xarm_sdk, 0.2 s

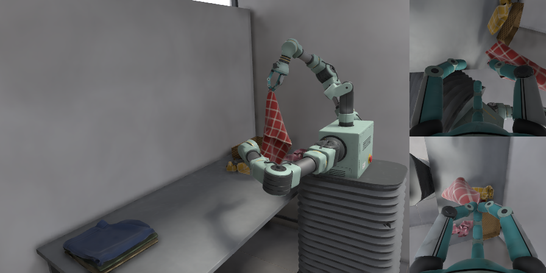R 433 -66 1330, 34 25 -91, 86 -48 19, 1, tips 0 -9 146, 6 5 145, -8 5 146. L 375 232 980, 30 -76 -58, 81 -12 58, 49, tips 0 33 147, 28 -16 146, -28 -16 147. Base. Camera -368 1459 1492, 64 -73 -24, -76 -64 -8
right.set_servo_cartesian([432.7, -66.0, 1330.0, 168.1, -22.3, 65.5])
right.set_gripper_position(6)
right.move_thumb(0.0, -8.6, 146.3)
right.move_index(6.2, 4.5, 144.9)
right.move_middle(-8.0, 4.9, 146.1)
left.set_servo_cartesian([375.0, 232.0, 979.6, 134.8, 35.2, 51.2])
left.set_gripper_position(295)
left.move_thumb(0.0, 32.9, 146.5)
left.move_index(28.0, -16.3, 146.3)
left.move_middle(-28.4, -16.3, 146.6)
base.move(0.0, 0.0, 0.0)

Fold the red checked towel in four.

right.set_servo_cartesian([432.5, -66.3, 1329.9, 165.9, -20.9, 71.8])
right.set_gripper_position(268)
right.move_thumb(0.0, 23.6, 121.2)
right.move_index(-29.3, -17.1, 108.6)
right.move_middle(29.6, -17.2, 107.4)
left.set_servo_cartesian([374.9, 231.8, 979.7, 134.8, 35.2, 51.2])
left.set_gripper_position(298)
left.move_thumb(0.0, 33.2, 147.1)
left.move_index(28.3, -16.5, 146.3)
left.move_middle(-28.5, -16.6, 146.2)
base.move(0.0, -0.1, 0.0)
